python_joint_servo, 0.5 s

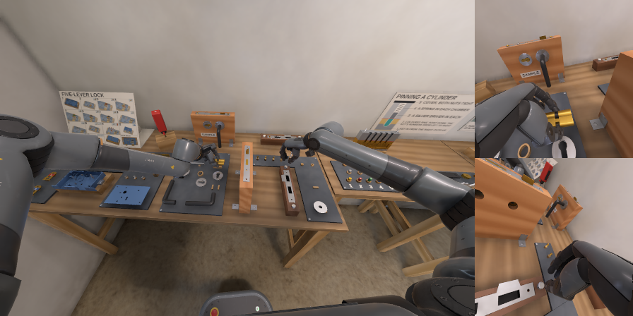R joints 37 69 -45 100 77 -47 -3, 620 -274 93, 0 0 -100, 80 60 0, 11, tips 17 33 124, 25 61 124, 6 61 125, -13 40 67. L joints 90 50 -120 95 31 -21 129, 650 53 71, -2 -42 -91, -100 -7 6, 13, tips 16 -26 123, 25 -66 124, 6 -45 64, -13 -42 57. Torso joints 705. Base. Camera 132 -7 613, 70 -5 -71, -7 -100 0
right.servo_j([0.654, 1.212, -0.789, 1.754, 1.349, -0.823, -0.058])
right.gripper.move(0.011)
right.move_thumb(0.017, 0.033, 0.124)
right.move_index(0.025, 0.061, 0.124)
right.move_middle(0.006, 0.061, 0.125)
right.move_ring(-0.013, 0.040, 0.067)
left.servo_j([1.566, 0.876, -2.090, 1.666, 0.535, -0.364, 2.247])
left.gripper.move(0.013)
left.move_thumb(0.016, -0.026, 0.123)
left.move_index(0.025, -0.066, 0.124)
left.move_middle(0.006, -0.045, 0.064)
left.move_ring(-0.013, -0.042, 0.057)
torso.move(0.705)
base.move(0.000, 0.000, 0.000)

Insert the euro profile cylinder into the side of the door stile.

right.servo_j([0.654, 1.213, -0.788, 1.756, 1.350, -0.824, -0.057])
right.gripper.move(0.012)
right.move_ring(-0.013, 0.040, 0.066)
left.servo_j([1.646, 1.049, -2.070, 2.121, 0.422, -0.638, 2.367])
left.gripper.move(0.000)
left.move_thumb(0.019, -0.040, 0.119)
left.move_index(0.023, -0.050, 0.119)
left.move_ring(-0.013, -0.041, 0.057)
torso.move(0.704)
base.move(0.000, 0.000, 0.001)
